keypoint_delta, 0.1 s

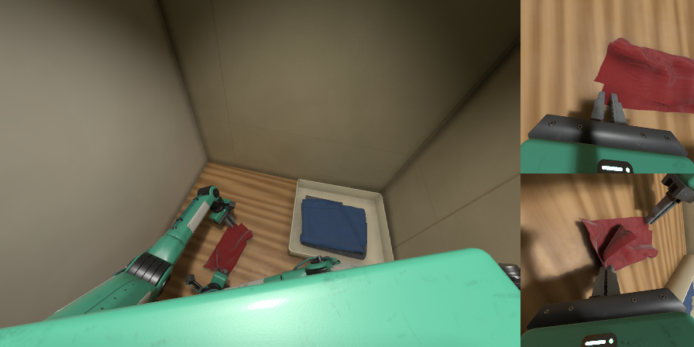R -145 869 171, 11 78 62, 39 -61 69, 2. L -134 889 394, 40 89 -22, -49 0 -87, 11. Base. Head -9 52. Camera 906, 0 79 62, 100 0 0

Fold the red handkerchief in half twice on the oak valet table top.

R501504496494504496497499503 L500503499497500496501500504 B500500500 E501501
